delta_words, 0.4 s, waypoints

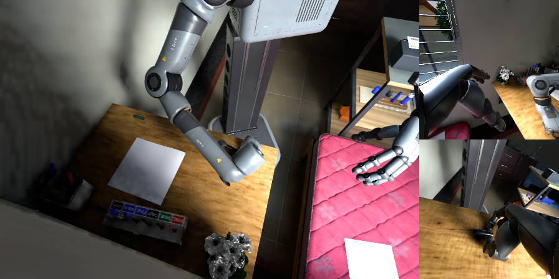R 103 753 384, -25 96 9, 58 7 81, 1, tips 17 32 107, 25 56 108, 6 44 70, -13 40 62. L 357 489 245, -63 77 7, 33 18 92, 96, tips 17 13 122, 29 -106 123, 6 -107 125, -18 -107 121. Base. Camera 754, -1 86 51, 100 1 0

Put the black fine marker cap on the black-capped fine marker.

R left 5 up 30 near 4 tipnear 2 cw 1 tipright 2 close 1t501502500i500498499m500500498r500501498 L right 0 tipaway 0 B500500500
